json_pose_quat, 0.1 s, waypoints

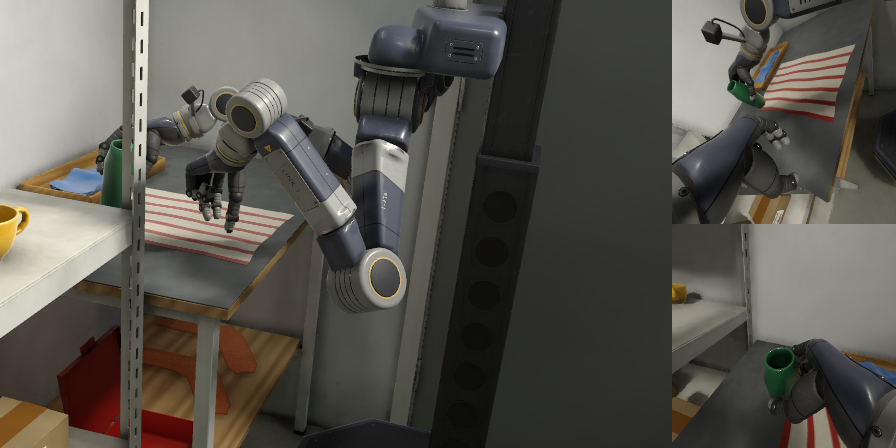R 563 212 134, 24 54 -81, 97 -7 24, 48, tips 15 16 124, 21 78 125, 4 80 125, -13 76 121, -27 77 109. L 313 333 133, 0 0 -100, -76 65 0, 43, tips 14 -18 124, 24 -76 126, 6 -76 125, -10 -40 66, -21 -39 60. Base. Camera -117 1441 569, 20 -92 -34, -96 -25 10
{"right": {"position": [0.563, 0.212, 0.134], "rotation": [0.111, -0.670, -0.674, -0.290], "gripper": 0.048, "thumb": [0.015, 0.016, 0.124], "index": [0.021, 0.078, 0.125], "middle": [0.004, 0.080, 0.125], "ring": [-0.013, 0.076, 0.121], "little": [-0.027, 0.077, 0.109]}, "left": {"position": [0.313, 0.333, 0.133], "rotation": [0.002, -0.419, 0.908, -0.001], "gripper": 0.043, "thumb": [0.014, -0.018, 0.124], "index": [0.024, -0.076, 0.126], "middle": [0.006, -0.076, 0.125], "ring": [-0.010, -0.040, 0.066], "little": [-0.021, -0.039, 0.060]}, "base": [0.000, 0.000, 0.000]}

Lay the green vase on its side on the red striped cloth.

{"right": {"position": [0.550, 0.185, 0.131], "rotation": [0.006, -0.619, -0.759, -0.202], "gripper": 0.034, "thumb": [0.017, 0.041, 0.118], "index": [0.020, 0.063, 0.122], "middle": [0.004, 0.073, 0.123], "ring": [-0.013, 0.074, 0.121]}, "left": {"rotation": [0.002, -0.422, 0.906, -0.001], "thumb": [0.015, -0.018, 0.124], "little": [-0.021, -0.039, 0.059]}, "base": [0.000, 0.000, 0.001]}
